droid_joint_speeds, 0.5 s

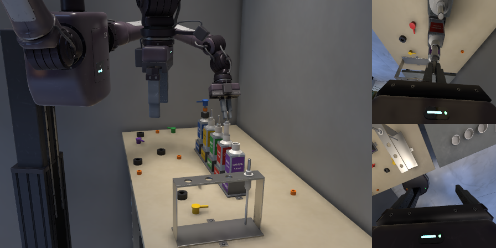R joints 4 136 3 114 -74 44 120, 376 -400 450, 0 0 -100, 0 -100 0, 110. L joints 103 57 -113 98 -51 20 64, 540 192 261, 14 -47 -87, 95 30 -1, 8. Torso joints 819. Base. Camera 489 -1134 634, -7 95 -29, 100 8 1

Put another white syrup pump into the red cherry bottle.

[0.00, 0.00, 0.00, 0.00, 0.00, 0.00, 0.00, 0.00, -0.18, -0.04, -0.01, -0.07, 0.13, -0.07, -0.06, 1.00, 0.000, 0.000, 0.000, 0.000]
